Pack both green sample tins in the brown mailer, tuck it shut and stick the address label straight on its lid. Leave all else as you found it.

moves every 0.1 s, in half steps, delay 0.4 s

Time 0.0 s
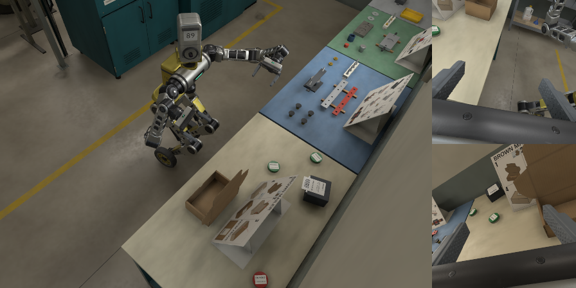C555 R506795473585525453447528420110e437850498 L588807576445541427420498560110e589832661

hold
R500496500 L500496500
R500486500e500486500 L500486500e500486500
R500474500e502474500 L500474500e500474500
R500462500e500464500 L500462500e500462500
R500454500e496452499 L500454500e500456498
R500448500e494446497 L500448500e500450498
R500456500e498456500 L500456500e500458498
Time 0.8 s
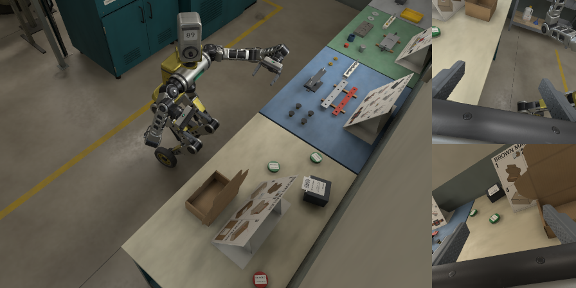C555 R506793473585524453447528420110e437849498 L588804576445541427420498560110e589831661

R500462500e502462500 L500462500e500462500
R500462500e502462500 L500462500e500462502
R500460500e500460500 L500460500e500460500
R500460500e500460500 L500460500e500460500
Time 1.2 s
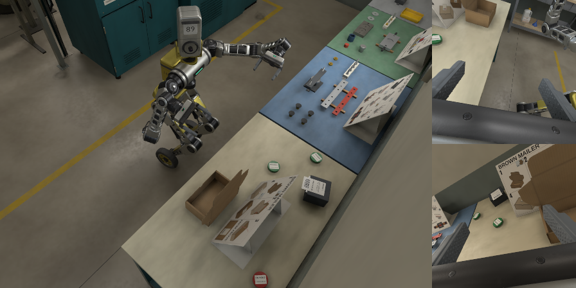C555 R506782473585525453447528420110e436838498 L588794576445541427420498560110e589821661

R500460500e500460500 L500460500e500460500
R500462500e500462500 L500462500e500462500
R500464500e500464500 L500464500e500464500
R500466500e502466500 L500466500e500466500
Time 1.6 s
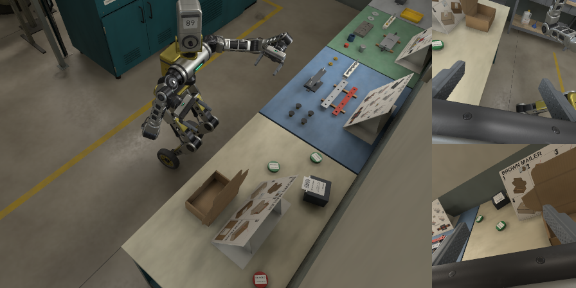C555 R506774473585525453447528420110e436830498 L588785576445541427420498560110e589812661

R500464500e502464500 L500464500e500464500
R500462500e500462500 L500462500e500462500
R500466500e502466500 L500466500e500464502
R500476500e506478503 L500478500e499472506
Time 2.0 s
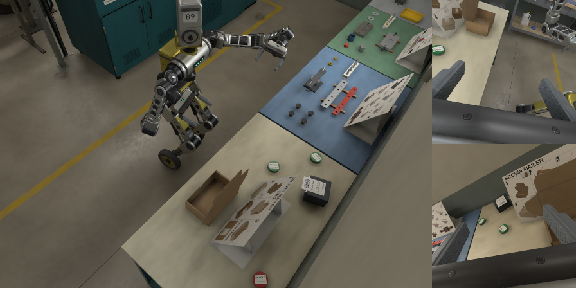C555 R506765473585525453447528420110e436821498 L588777576445541427420498560110e589804661

R500490500 L500490500
hold
hold
L500498500
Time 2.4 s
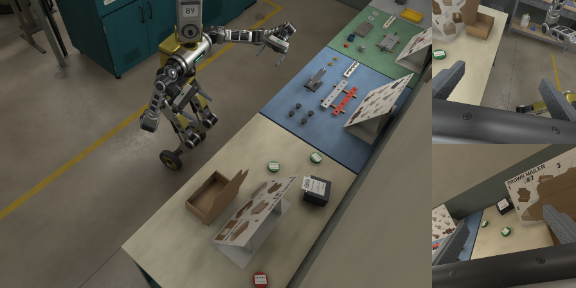C555 R506757473585525453447528420110e437813498 L588769576445541427420498560110e589795661

hold
E501501
E515508
E541522
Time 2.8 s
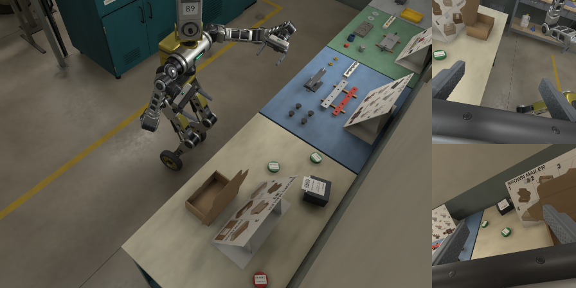C555 R506757473585525453447528420110e437812498 L588768576445541427420498560110e589794662

E575541
E606558
E628570
E638575
E633572
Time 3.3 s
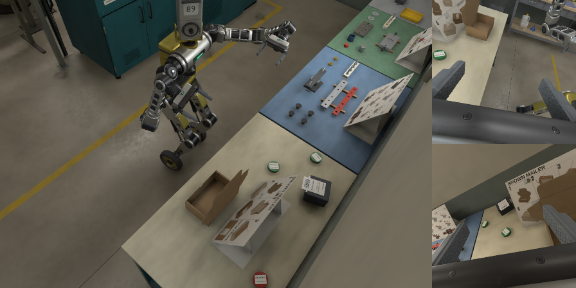C555 R506757473585525453447528420110e437812498 L588768576445541427420498560110e589794662

E615563
E586547
E550527
hold
